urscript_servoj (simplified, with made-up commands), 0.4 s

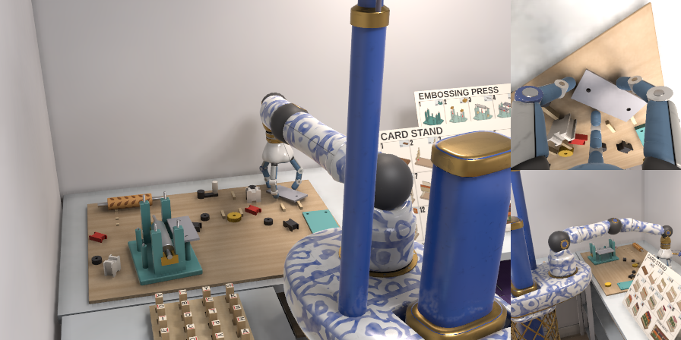R joints -6 86 -60 40 60 78 137, 672 -129 27, -8 -3 -100, -97 -25 8, 69, tips 0 -42 145, 37 21 145, -37 21 145. Torso joints 578. Base. Camera -885 794 935, 80 -43 -43, -48 -88 -1
servoj([-0.1071, 1.4944, -1.0485, 0.6977, 1.0424, 1.3573, 2.3998])
rq_move(131)
set_thumb([0.000, -0.042, 0.145])
set_index([0.037, 0.021, 0.145])
set_middle([-0.037, 0.021, 0.145])
set_torso([0.578])
set_base([0.000, 0.000, 0.0000])

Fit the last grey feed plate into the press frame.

servoj([-0.1289, 1.4799, -1.0289, 0.7806, 1.0660, 1.2978, 2.3484])
rq_move(148)
set_thumb([0.000, -0.035, 0.137])
set_index([0.036, 0.020, 0.142])
set_middle([-0.034, 0.019, 0.141])
set_base([0.000, 0.000, -0.0002])
